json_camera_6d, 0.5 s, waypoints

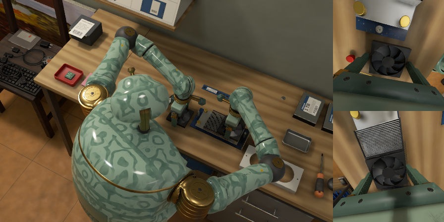R 275 67 1606, -2 55 83, 48 -72 49, 91. L 60 16 1679, -3 56 83, -48 72 -51, 105. Base. Camera 1419, 2 -56 -83
{"right": {"position": [0.275, 0.067, 1.606], "rotation": [-0.875, -0.414, 0.250, 0.483, -0.725, 0.492], "gripper": 0.091}, "left": {"position": [0.060, 0.016, 1.679], "rotation": [0.878, 0.411, -0.244, -0.477, 0.718, -0.507], "gripper": 0.105}, "base": [0.000, 0.000, 0.000]}

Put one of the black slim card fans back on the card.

{"right": {"position": [0.275, 0.068, 1.606], "rotation": [-0.875, -0.415, 0.250, 0.484, -0.724, 0.491], "gripper": 0.080}, "left": {"position": [0.061, 0.016, 1.680], "rotation": [0.879, 0.411, -0.243, -0.477, 0.718, -0.507], "gripper": 0.105}, "base": [0.000, 0.000, 0.000]}
